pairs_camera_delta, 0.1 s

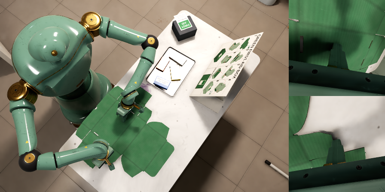R -208 355 1285, 0 52 85, -61 68 -41, 0. L -119 137 1360, -21 71 67, -54 49 -68, 0. Base. Camera 2093, -1 -30 -95

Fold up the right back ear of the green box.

R: position x=+2 y=-6 z=-8 rotation rx=+6.5 ry=+4.7 rz=-2.0 | L: position x=+0 y=+3 z=+8 rotation rx=+0.4 ry=+0.3 rz=-0.1 | base forward=+0 left=+0 turn_left=+0.0
